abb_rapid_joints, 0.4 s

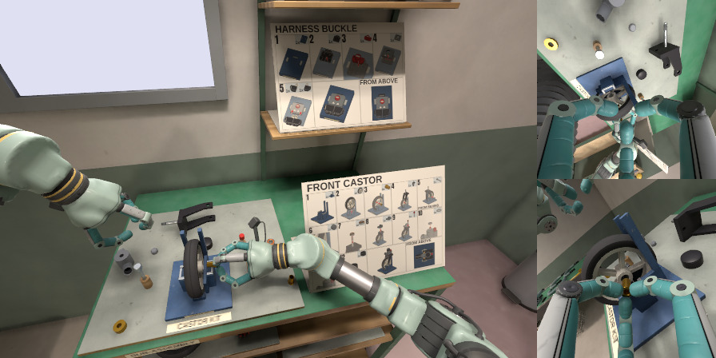R joints 43 19 -64 94 -88 43 -94, 437 158 102, -4 97 -22, 43 -18 -89, 12, tips 0 -14 132, 13 6 133, -13 6 133. L joints 56 68 -34 124 -127 114 36, 433 314 230, 28 -28 -92, 89 44 14, 26, tips 0 21 132, 18 -10 132, -18 -10 132. Torso joints 424. Base. Camera 113 7 614, 80 5 -60, 6 -100 0
T_ROB_R: MoveAbsJ [43.0,18.6,-63.9,93.8,-88.2,43.0,-94.3], vmax, fine, tool0;
T_ROB_R: g_MoveTo 11.8;
T_ROB_R: Set_thumb [0.0,-13.6,131.9];
T_ROB_R: Set_index [12.6,6.1,132.5];
T_ROB_R: Set_middle [-12.8,5.9,132.5];
T_ROB_L: MoveAbsJ [55.9,67.9,-34.0,123.6,-127.2,114.1,36.5], vmax, fine, tool0;
T_ROB_L: g_MoveTo 25.8;
T_ROB_L: Set_thumb [0.0,20.8,132.1];
T_ROB_L: Set_index [17.8,-10.4,132.1];
T_ROB_L: Set_middle [-18.4,-10.5,132.5];
Set_torso [424.1];
Set_base [0.0,0.0,0.0];

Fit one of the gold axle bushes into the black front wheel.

T_ROB_R: MoveAbsJ [41.5,16.8,-63.3,90.6,-84.0,43.1,-66.7], vmax, fine, tool0;
T_ROB_R: g_MoveTo 0.0;
T_ROB_R: Set_thumb [0.0,-9.5,129.0];
T_ROB_R: Set_index [6.6,2.1,127.7];
T_ROB_R: Set_middle [-5.8,3.0,127.7];
T_ROB_L: MoveAbsJ [55.9,67.9,-34.0,123.5,-127.2,114.1,36.4], vmax, fine, tool0;
T_ROB_L: g_MoveTo 25.9;
T_ROB_L: Set_thumb [0.0,20.9,132.1];
T_ROB_L: Set_index [17.9,-10.5,132.0];
T_ROB_L: Set_middle [-19.2,-10.8,132.4];
Set_base [-0.1,0.1,0.0];
